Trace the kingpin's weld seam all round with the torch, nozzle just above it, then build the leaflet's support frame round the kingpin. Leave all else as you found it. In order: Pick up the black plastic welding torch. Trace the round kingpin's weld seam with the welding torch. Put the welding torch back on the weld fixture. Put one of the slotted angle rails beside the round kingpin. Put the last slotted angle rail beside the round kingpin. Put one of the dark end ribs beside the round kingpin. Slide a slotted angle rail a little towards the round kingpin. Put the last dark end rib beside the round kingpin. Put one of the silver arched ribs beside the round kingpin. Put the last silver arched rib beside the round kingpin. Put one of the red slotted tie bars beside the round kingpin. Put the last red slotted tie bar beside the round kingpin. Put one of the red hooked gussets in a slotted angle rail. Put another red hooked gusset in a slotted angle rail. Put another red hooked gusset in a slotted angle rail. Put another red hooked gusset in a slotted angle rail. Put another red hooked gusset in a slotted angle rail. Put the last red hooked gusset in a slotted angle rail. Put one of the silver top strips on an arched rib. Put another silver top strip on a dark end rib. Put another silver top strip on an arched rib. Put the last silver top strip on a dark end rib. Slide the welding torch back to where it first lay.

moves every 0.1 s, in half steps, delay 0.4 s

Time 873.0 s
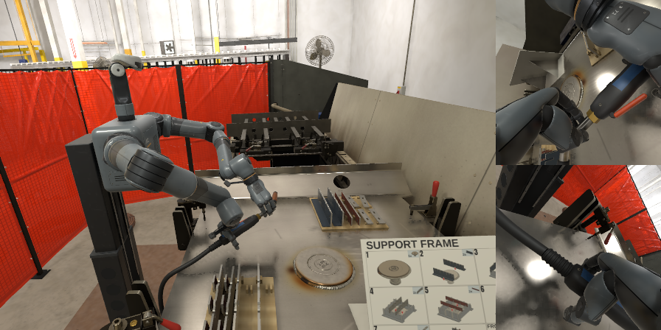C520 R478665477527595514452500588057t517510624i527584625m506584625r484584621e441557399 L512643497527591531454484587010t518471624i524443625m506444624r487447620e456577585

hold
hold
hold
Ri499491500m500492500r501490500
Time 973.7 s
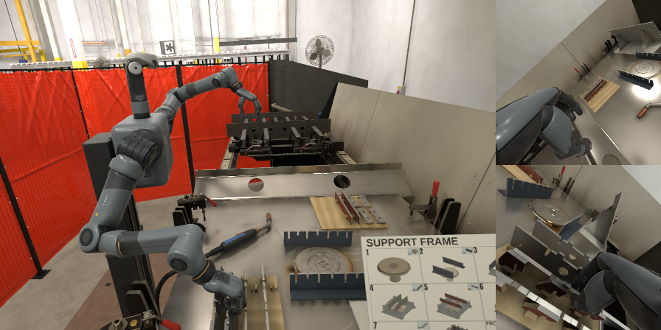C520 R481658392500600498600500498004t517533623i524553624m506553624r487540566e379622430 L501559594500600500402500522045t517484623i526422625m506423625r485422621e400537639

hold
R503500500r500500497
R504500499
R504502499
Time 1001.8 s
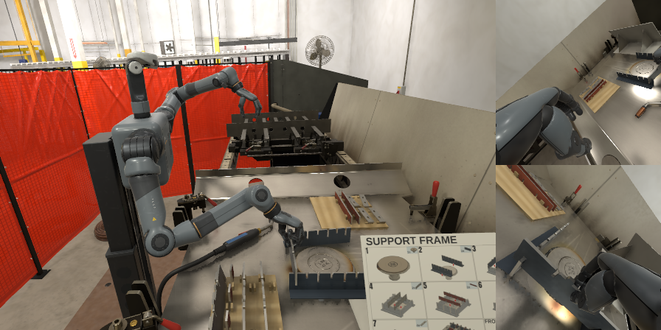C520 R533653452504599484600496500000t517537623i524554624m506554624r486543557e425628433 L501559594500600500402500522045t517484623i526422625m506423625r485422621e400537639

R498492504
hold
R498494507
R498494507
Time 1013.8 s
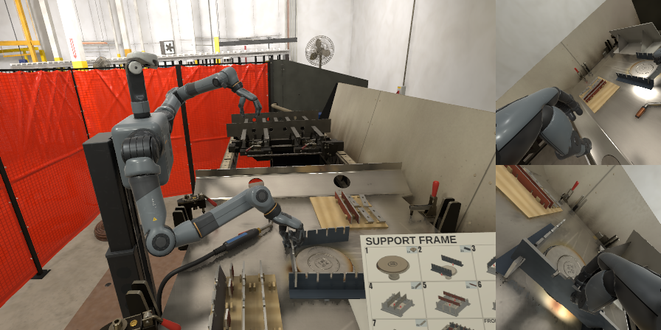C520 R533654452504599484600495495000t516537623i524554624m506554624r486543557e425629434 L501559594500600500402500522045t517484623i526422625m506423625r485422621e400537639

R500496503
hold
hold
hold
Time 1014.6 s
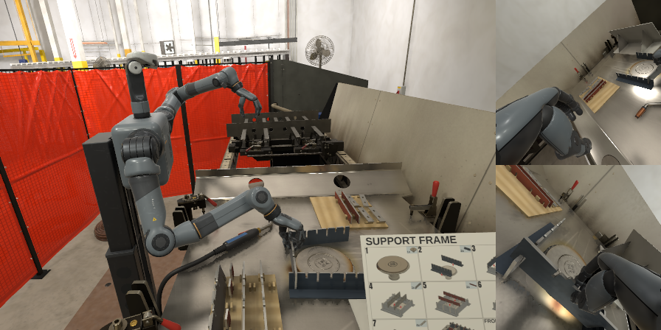C520 R533655452504599484600495495000t516537623i524554624m506554624r486543557e425629434 L501559594500600500402500522045t517484623i526422625m506423625r485422621e400537639

hold
hold
hold
hold
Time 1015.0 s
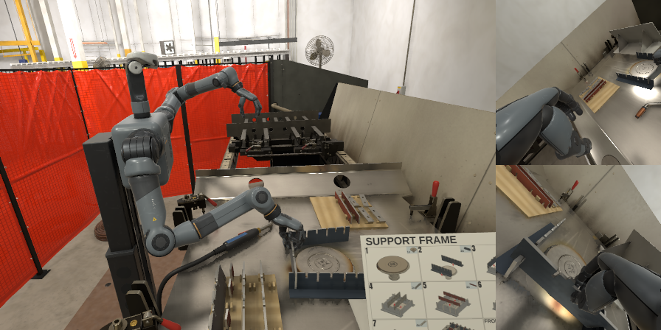C520 R533655452504599484600495495000t516537623i524554624m506554624r486543557e425629434 L501559594500600500402500522045t517484623i526422625m506423625r485422621e400537639

hold
hold
hold
Rt505526488
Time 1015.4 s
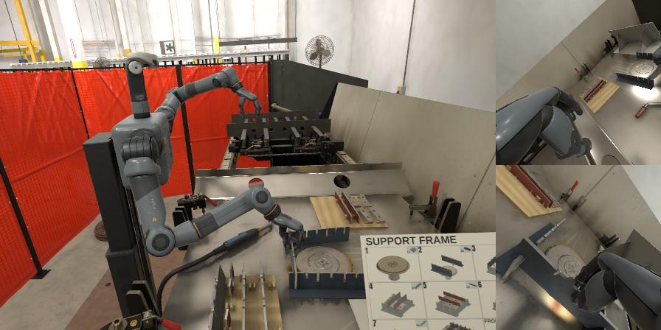C520 R533655452504599484600495495000t516537623i524554624m506554624r486543557e425629434 L501559594500600500402500522045t517484623i526422625m506423625r485422621e399537639

hold
hold
hold
hold
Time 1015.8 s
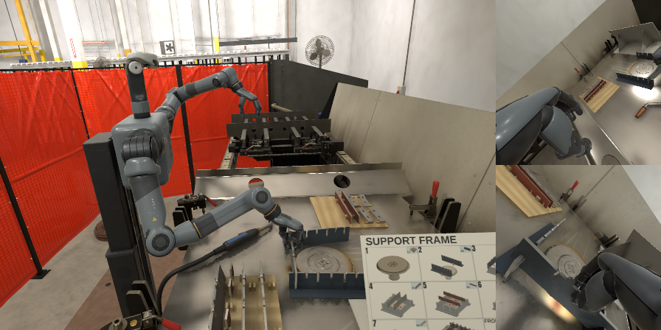C520 R533655452504599484600495495000t516537623i524554624m506554624r486543557e425629434 L501559594500600500402500522045t517484623i526422625m506423625r485422621e399537639

hold
hold
hold
hold
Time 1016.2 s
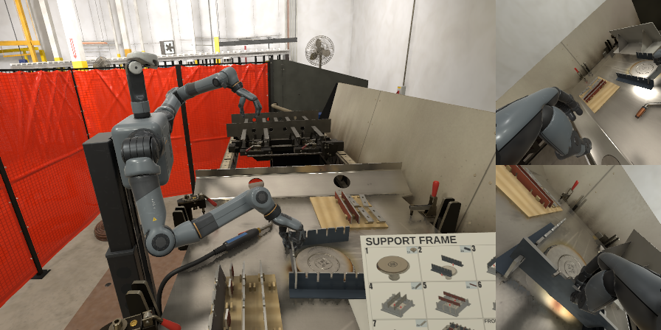C520 R533655452504599484600495495000t517537623i524554624m506554624r486543557e425629434 L501559594500600500402500522045t517484623i526422625m506423625r485422621e400537639

hold
hold
hold
hold
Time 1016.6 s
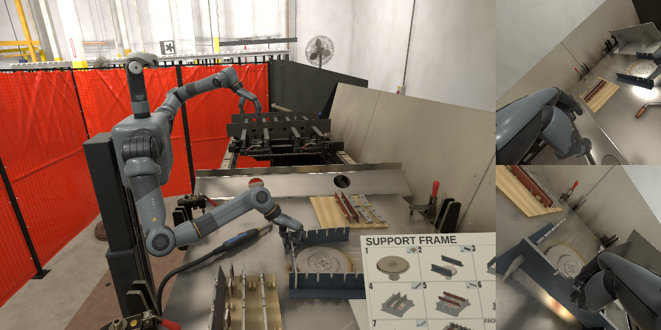C520 R533655452504599484600495495000t517537623i524554624m506554624r486543557e425629434 L501559594500600500402500522045t517484623i526422625m506423625r485422621e400537639

hold
hold
hold
hold
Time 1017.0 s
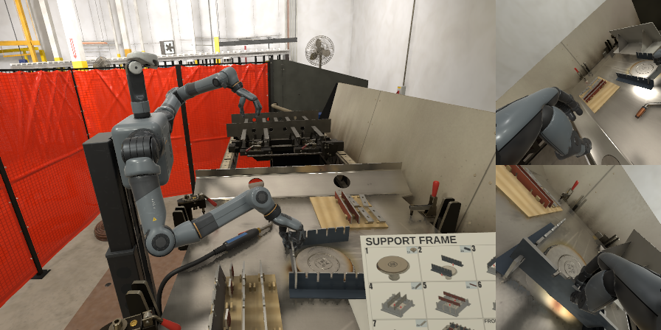C520 R533655452504599484600495495000t517537623i524554624m506554624r486543557e425629434 L501559594500600500402500522045t517484623i526422625m506423625r485422621e400537639

hold
hold
hold
hold
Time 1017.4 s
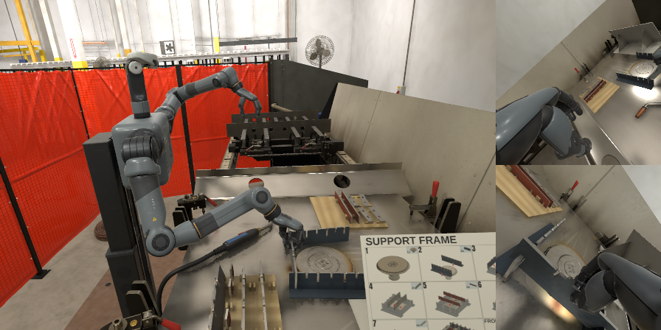C520 R533655452504599484600495495000t517537623i524554624m506554624r486543557e425629434 L501559594500600500402500522045t517484623i526422625m506423625r485422621e400537639

hold
hold
hold
hold
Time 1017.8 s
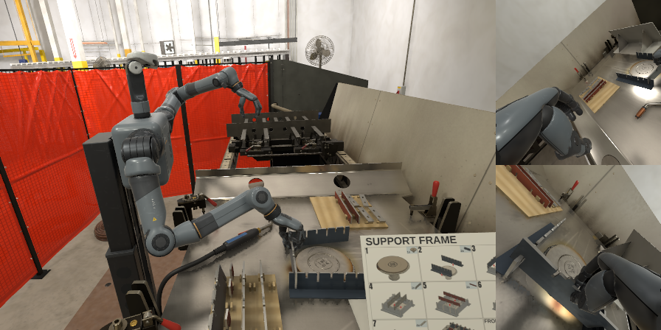C520 R533655452504599484600495495000t517537623i524554624m506554624r486543557e425629434 L501559594500600500402500522045t517484623i526422625m506423625r485422621e400537639

hold
hold
hold
hold
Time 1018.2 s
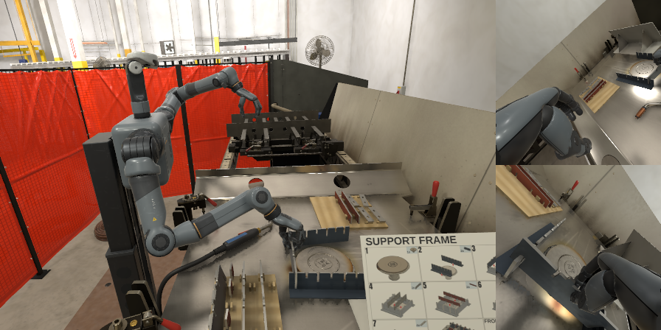C520 R533655452504599484600495495000t517537623i524554624m506554624r486543557e425629434 L501559594500600500402500522045t517484623i526422625m506423625r485422621e400537639

hold
hold
hold
hold
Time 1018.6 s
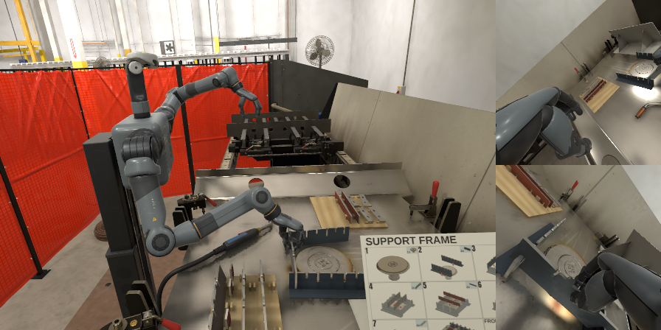C520 R533655452504599484600495495000t517537623i524554624m506554624r486543557e425629434 L501559594500600500402500522045t517484623i526422625m506423625r485422621e400537639

hold
hold
hold
hold
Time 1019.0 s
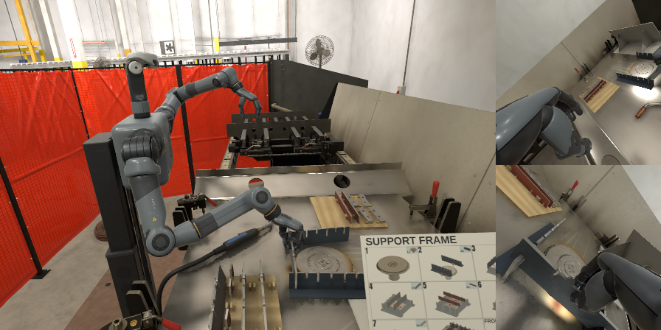C520 R533655452504599484600495495000t517537623i524554624m506554624r486543557e425629434 L501559594500600500402500522045t517484623i526422625m506423625r485422621e400537639

hold
hold
hold
hold
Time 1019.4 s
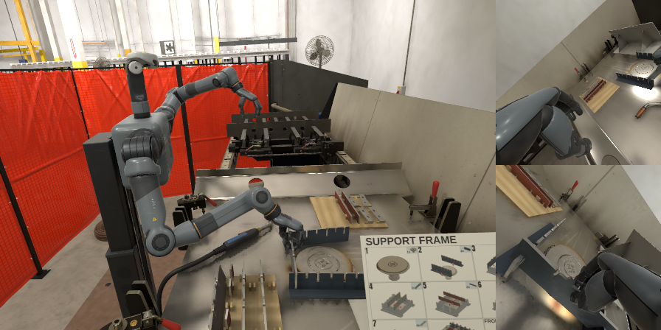C520 R533655452504599484600495495000t517537623i524554624m506554624r486543557e425629434 L501559594500600500402500522045t517484623i526422625m506423625r485422621e400537639

hold
hold
hold
hold
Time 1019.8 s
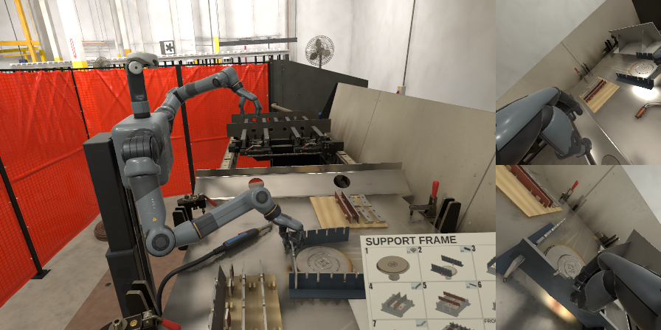C520 R533655452504599484600495495000t517537623i524554624m506554624r486543557e425629434 L501559594500600500402500522045t517484623i526422625m506423625r485422621e400537639

hold
hold
R498498501t502515494i499493497m500491495
Rt500501500i500499500m500499500
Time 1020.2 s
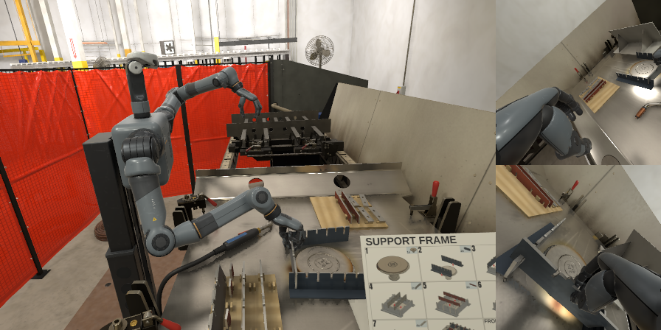C520 R533655452504599484600495495000t517537623i524554624m506554624r486543557e425629434 L501559594500600500402500522045t517484623i526422625m506423625r485422621e400537639

Rt500499500i500501500m500501500
Rt500499500i500502500m500502500
Rt500499499i500502499m500502499
Rt500498500i500503500m500503500
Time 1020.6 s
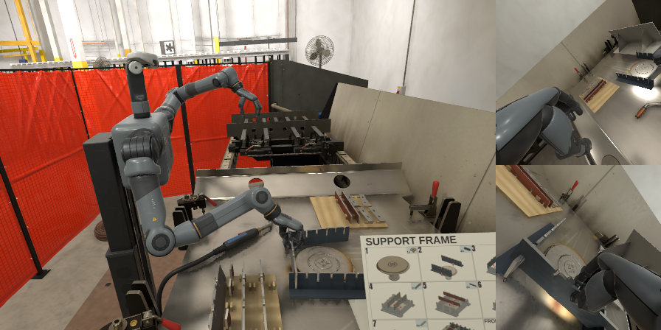C520 R533656452504599484600495495000t516537623i524554624m506554624r486543557e425629434 L501559594500600500402500522045t517484623i526422625m506423625r485422621e400537639

Rt501493500i501509500m500509500r500499503
Rr500498506
Rt500496500r500497507
Rr500498506
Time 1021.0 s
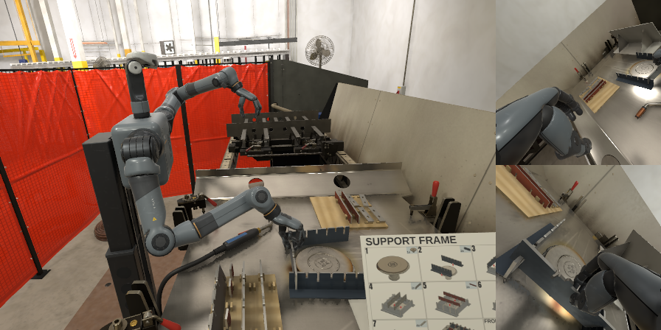C520 R533655452505599484600495495005t516534623i524556624m506556624r486543557e425629434 L501559594500600500402500522045t517484623i526422625m506423625r485422621e400537639

R500496500r500499504
R500486500
R500474500
R500470500r500500501
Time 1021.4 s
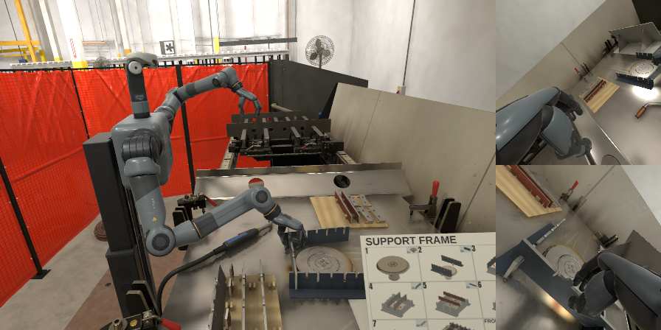C520 R533655452504599484600495495020t517528623i525564624m506564624r487541562e425629434 L501559594500600500402500522045t517484623i526422625m506423625r485422621e399537639

R501468502501496502500
R505470503505492503500
R510468505510486505500
R512464508514482507500
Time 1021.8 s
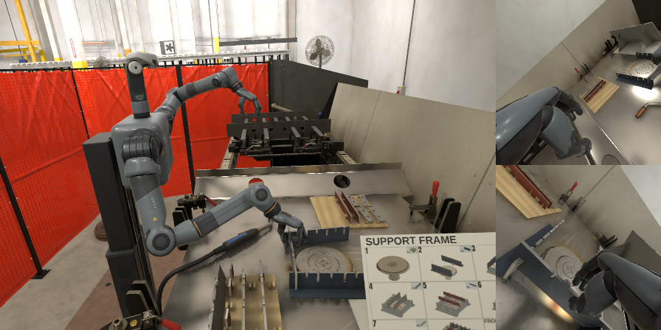C520 R533652452505599484600495495020t516528623i525565624m506565624r487540566e426629434 L501559594500600500402500522045t517484623i526422625m506423625r485422621e400537639

R511462509515480506500
R511464509514482504500
R508470506510486505500
R507476505508488504500
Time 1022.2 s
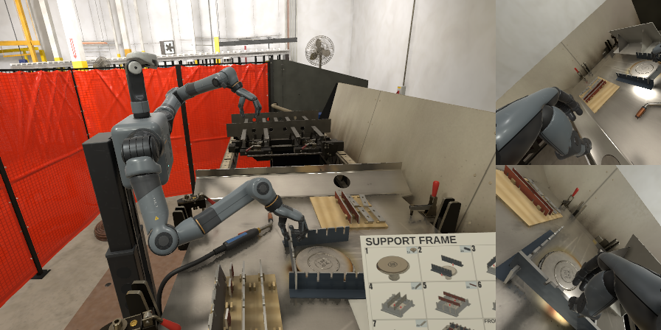C520 R534646453503599488600497501020t516528623i525565624m506565624r487540567e429628433 L501559594500600500402500522045t517484623i526422625m506423625r485422621e400537639

R504486505505492503500
hold
hold
hold
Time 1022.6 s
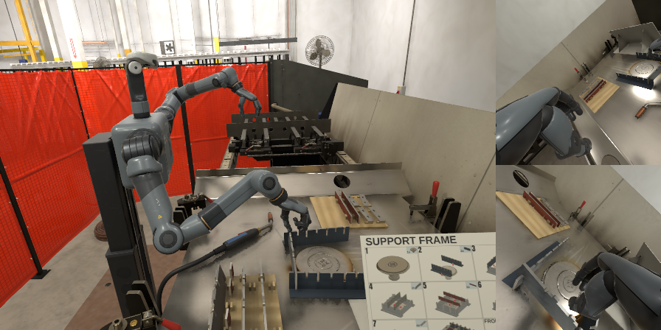C520 R536638456500600497599500514020t516528623i525565624m506565624r487540567e434625432 L501559594500600500402500522045t517484623i526422625m506423625r485422621e400537639

hold
R500500500
R501502502
hold
R500502500
hold
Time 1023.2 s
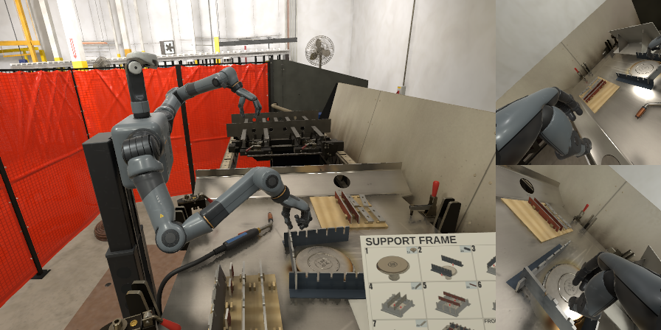C520 R537637456499600500599501517020t516528623i525565624m506565624r487540567e436625432 L501559594500600500402500522045t517484623i526422625m506423625r485422621e400537639

hold
R503500503499494498500
R508502506497488497500
R513504512496482495500
R517506517495478494500
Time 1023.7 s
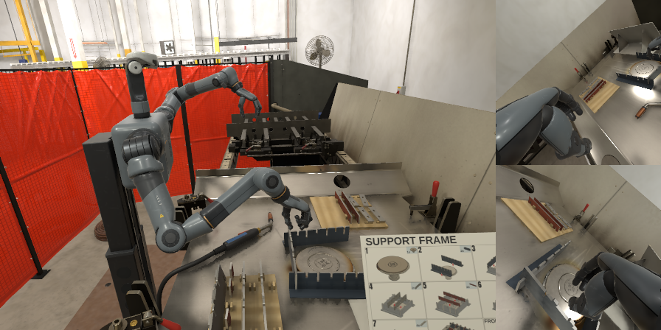C520 R537637456499600500599501517020t516528623i525565624m506565624r487540567e436625432 L501559594500600500402500522045t517484623i526422625m506423625r485422621e400537639

R520506520494472490500
R522508523493468488500
R523508525491466489500
R523508525492464491500
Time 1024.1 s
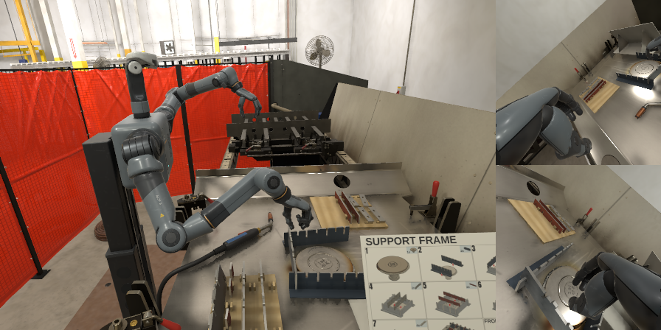C520 R539638458501600498597500525020t516528623i525565624m506565624r487540567e437624431 L501559594500600500402500522045t517484623i526422625m506423625r485422621e400537639

R523510525494464490500
R525510523493466488500
R524510522491466489500
R524508522491464489500
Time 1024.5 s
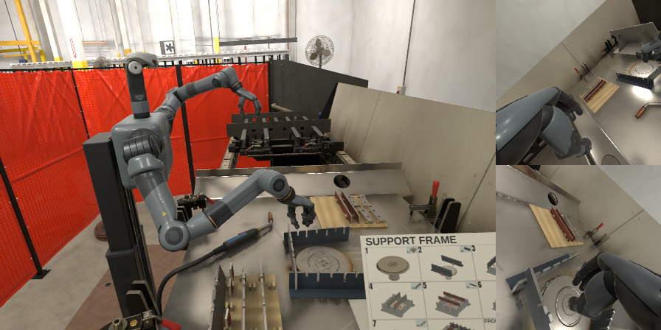C520 R544639463509599493589495546020t516528623i525565624m506565624r487540567e440622430 L501559594500600500402500522045t517484623i526422625m506423625r485422621e400537639

R523508525493464488500
R523508525494464490500
R524510522492466491500
R524510522491466489500
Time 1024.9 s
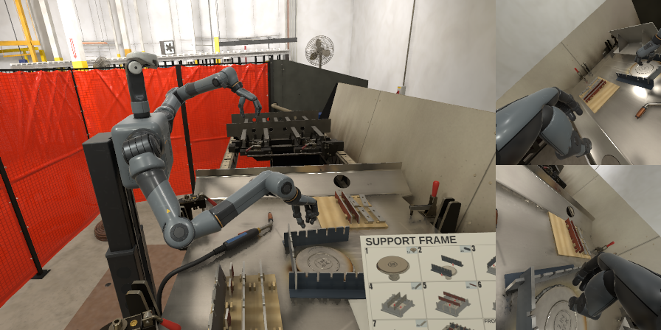C520 R549641468519598491573492568020t516528623i525565624m506565624r487540567e444619428 L501559594500600500402500522045t517484623i526422625m506423625r485422621e399537639

R523508525493464488500
R523508525494464490500
R524508522492466491500
R524508522491466489500
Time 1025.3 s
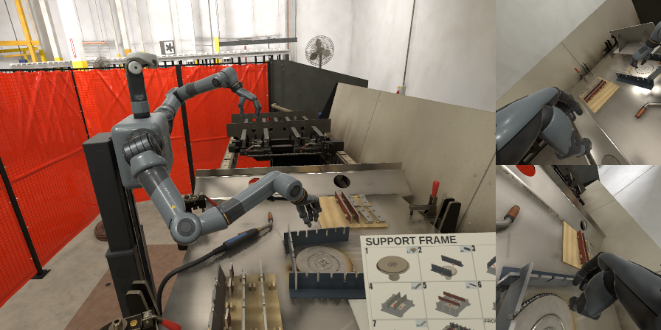C520 R555643473529595491552492585020t516528623i525565624m506565624r487540567e450616428 L501559594500600500402500522045t517484623i526422625m506423625r485422621e399537639

R524508522491466489500
R522508520494466490500
R520506517495470491500
R516506516494476492500
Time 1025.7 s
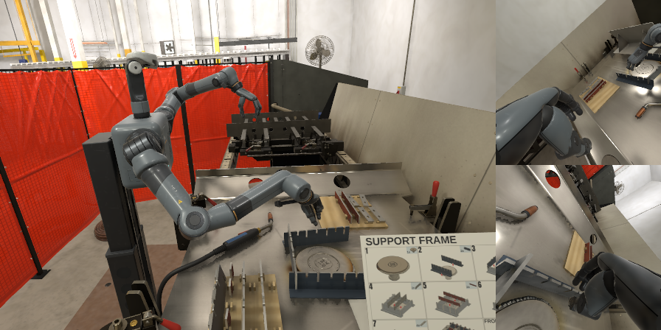C520 R560645478538592495528494596020t516528623i525565624m506565624r487540567e456612430 L501559594500600500402500522045t517484623i526422625m506423625r485422621e399537639

R512504511495482494500
R509502508497486497500
R504502505
hold
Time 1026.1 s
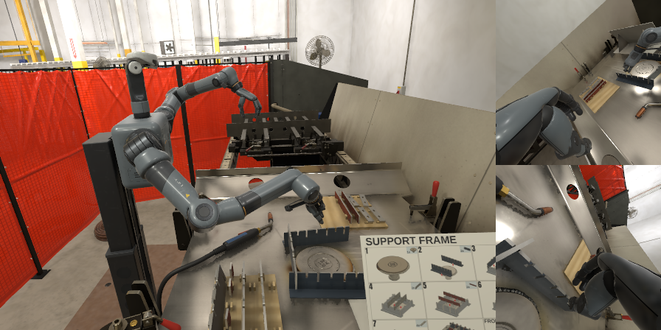C520 R565647483546589500503498600020t516528623i525565624m506565624r487540567e463608433 L501559594500600500402500522045t517484623i526422625m506423625r485422621e399537639

hold
hold
R500516500t500501500i500498500m500498500
R501534502t501502500i500499500m500499500
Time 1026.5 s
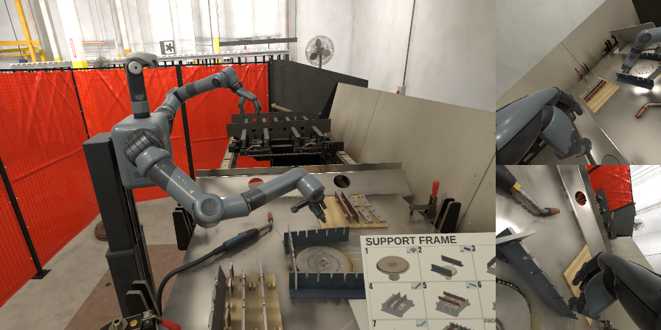C520 R568648485548588503493501600020t516528623i525565624m506565624r487540567e466606436 L501559594500600500402500522045t517484623i526422625m506423625r485422621e400537639

R501544502498500501500t501511498i500495499m500495498r500501498
R503544500500502503500t500502500i500499500m500499500r500501500
R501538502t501506499i500496499m500496499r500500499
R500532500500500500500t500497501i500501500m500501501r500500501
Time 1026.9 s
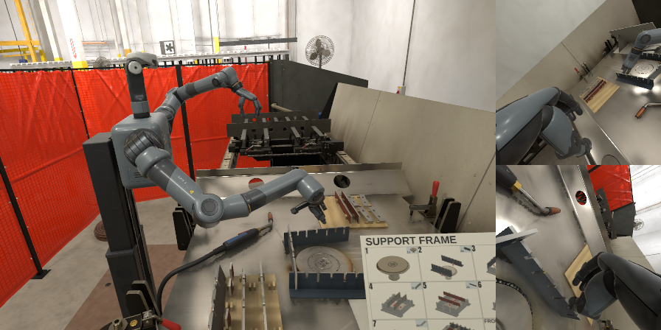C520 R568650485548588503493501600019t516528623i525564624m506564624r487540567e466606436 L501559594500600500402500522045t517484623i526422625m506423625r485422621e400537639

R498528501t500503500i500499500m500498500
R498522501t499497501i500502501m500502501r500500501
R499514498
Rt500497501
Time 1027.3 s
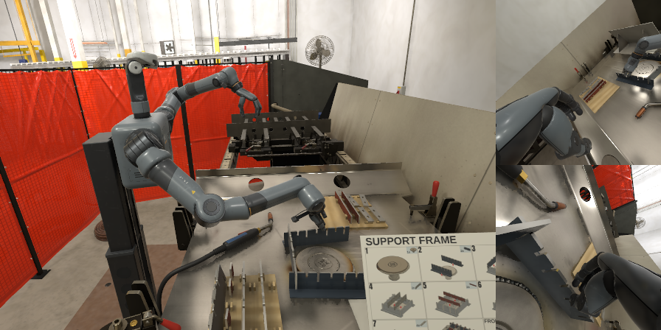C520 R568659485547588502494501600010t517534622i525561624m506561624r487541566e466607439 L501559594500600500402500522045t517484623i526422625m506423625r485422621e400537639

R500500500
hold
Rt500503500i500497500m500497500
Rt500506500i500495500m500495500
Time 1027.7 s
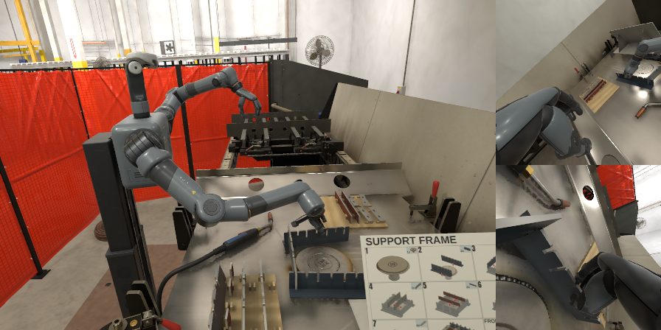C520 R568663485547588502494501600013t517532623i525562625m506562625r487540567e466608440 L501559594500600500402500522045t517484623i526422625m506423625r485422621e400537639

Rm500495500
Rt500505500i500495500m500495500
Rt500500499i500495500m500495500
Rt500499500i500495500m500495500
Rt501506498i500497499m500497498
Rt502519494i499493497m500494496r500500498
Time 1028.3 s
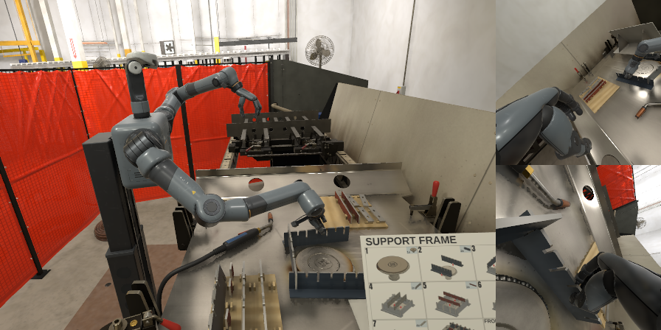C520 R568663485547588502494501600006t517535624i525558625m506558625r487540567e466608440 L501559594500600500402500522045t517484623i526422625m506423625r485422621e400537639

Rt504529488i499489494m500490493r500500497
Rt504531486i499487494m500488493
Rt504529487i499486494m500487493r500500497
Rr500500497
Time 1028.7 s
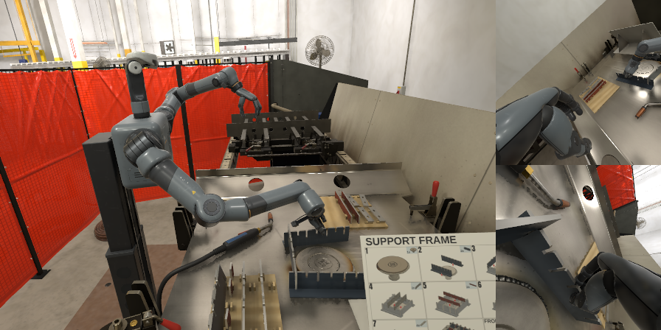C520 R568663485547588502494501600003t517535624i524555625m506555625r487540567e466608440 L501559594500600500402500522045t517484623i526422625m506423625r485422621e399537639

hold
Rr500500497
hold
hold
